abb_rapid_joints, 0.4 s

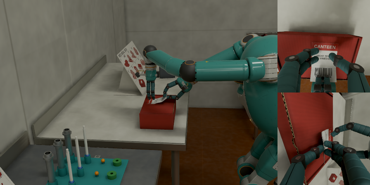R joints 80 22 -60 115 9 -109 80, 521 36 921, 81 1 -58, 58 0 81, 0, tips 0 -7 145, 12 8 146, -12 8 147. L joints 105 31 -63 61 -96 97 -37, 599 37 921, 0 0 -100, 1 -100 0, 24, tips 0 21 145, 12 -19 146, -12 -20 147. Torso joints 424. Base. Camera 360 1636 1548, 18 -92 -35, -98 -17 -5
T_ROB_R: MoveAbsJ [80.1,22.2,-59.8,115.4,8.9,-108.6,79.9], vmax, fine, tool0;
T_ROB_R: g_MoveTo 0.0;
T_ROB_R: Set_thumb [0.0,-7.0,145.4];
T_ROB_R: Set_index [11.5,8.0,146.3];
T_ROB_R: Set_middle [-11.5,7.5,146.8];
T_ROB_L: MoveAbsJ [105.5,30.7,-63.4,61.4,-96.5,97.2,-37.2], vmax, fine, tool0;
T_ROB_L: g_MoveTo 23.6;
T_ROB_L: Set_thumb [0.0,21.0,145.4];
T_ROB_L: Set_index [11.5,-19.4,146.4];
T_ROB_L: Set_middle [-11.5,-19.9,146.7];
Set_torso [423.6];
Set_base [0.0,0.0,0.0];

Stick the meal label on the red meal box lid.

T_ROB_R: MoveAbsJ [80.1,22.2,-59.7,115.4,8.9,-108.4,79.8], vmax, fine, tool0;
T_ROB_R: g_MoveTo 12.5;
T_ROB_R: Set_thumb [0.0,-17.5,145.3];
T_ROB_R: Set_index [11.5,15.3,146.1];
T_ROB_R: Set_middle [-11.5,15.8,146.7];
T_ROB_L: MoveAbsJ [103.9,29.4,-64.4,59.7,-97.5,95.0,-37.7], vmax, fine, tool0;
T_ROB_L: g_MoveTo 24.2;
T_ROB_L: Set_thumb [0.0,21.5,145.9];
T_ROB_L: Set_index [11.5,-19.8,146.5];
T_ROB_L: Set_middle [-11.5,-20.5,146.3];
Set_base [-0.1,0.0,0.0];
